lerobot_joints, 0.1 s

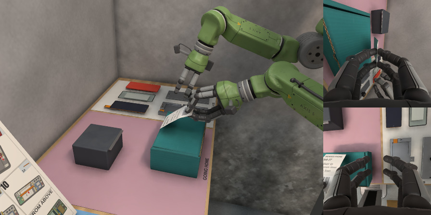R joints -5 -24 44 90 148 108 -118, 485 -152 954, 34 8 -94, -1 -100 -9, 30, tips 18 -23 146, 18 22 146, -18 23 146, -18 -23 147. L joints -54 -23 10 109 108 73 44, 437 -1 966, 87 -2 -50, 50 -1 87, 0, tips 18 6 146, 18 -6 146, -18 -7 146, -18 6 146. Torso joints 837. Base. Camera 384 658 1342, 19 -85 -50, -97 -23 3
{"right_j1.pos": -4.7, "right_j2.pos": -24.4, "right_j3.pos": 44.0, "right_j4.pos": 89.5, "right_j5.pos": 148.2, "right_j6.pos": 108.2, "right_j7.pos": -118.1, "right_grip.pos": 23, "right_thumb_x.pos": 18.4, "right_thumb_y.pos": -23.1, "right_thumb_z.pos": 146.3, "right_index_x.pos": 18.4, "right_index_y.pos": 22.4, "right_index_z.pos": 146.1, "right_middle_x.pos": -18.4, "right_middle_y.pos": 22.6, "right_middle_z.pos": 146.4, "right_ring_x.pos": -18.4, "right_ring_y.pos": -22.7, "right_ring_z.pos": 146.7, "left_j1.pos": -54.4, "left_j2.pos": -23.4, "left_j3.pos": 10.3, "left_j4.pos": 108.9, "left_j5.pos": 107.8, "left_j6.pos": 73.2, "left_j7.pos": 44.0, "left_grip.pos": 0, "left_thumb_x.pos": 18.4, "left_thumb_y.pos": 6.4, "left_thumb_z.pos": 146.0, "left_index_x.pos": 18.4, "left_index_y.pos": -5.8, "left_index_z.pos": 145.8, "left_middle_x.pos": -18.4, "left_middle_y.pos": -6.5, "left_middle_z.pos": 145.6, "left_ring_x.pos": -18.4, "left_ring_y.pos": 6.1, "left_ring_z.pos": 145.6, "t1.pos": 836.5, "forward.pos": 0.0, "left.pos": 0.0, "turn_left.pos": 0.0}

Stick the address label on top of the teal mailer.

{"right_j1.pos": -8.6, "right_j2.pos": -19.2, "right_j3.pos": 44.7, "right_j4.pos": 83.5, "right_j5.pos": 144.0, "right_j6.pos": 113.9, "right_j7.pos": -114.1, "right_grip.pos": 24, "right_thumb_x.pos": 18.4, "right_thumb_y.pos": -23.2, "right_thumb_z.pos": 146.2, "right_index_x.pos": 18.4, "right_index_y.pos": 22.7, "right_index_z.pos": 146.2, "right_middle_x.pos": -18.4, "right_middle_y.pos": 22.6, "right_middle_z.pos": 146.4, "right_ring_x.pos": -18.4, "right_ring_y.pos": -22.9, "right_ring_z.pos": 146.0, "left_j1.pos": -54.4, "left_j2.pos": -22.8, "left_j3.pos": 9.2, "left_j4.pos": 107.2, "left_j5.pos": 107.4, "left_j6.pos": 71.2, "left_j7.pos": 46.6, "left_grip.pos": 0, "left_thumb_x.pos": 18.4, "left_thumb_y.pos": 1.4, "left_thumb_z.pos": 144.1, "left_index_x.pos": 18.4, "left_index_y.pos": 1.0, "left_index_z.pos": 143.0, "left_middle_x.pos": -18.4, "left_middle_y.pos": -0.6, "left_middle_z.pos": 143.0, "left_ring_x.pos": -18.4, "left_ring_y.pos": -1.0, "left_ring_z.pos": 142.6, "t1.pos": 836.5, "forward.pos": 0.1, "left.pos": 0.0, "turn_left.pos": 0.0}
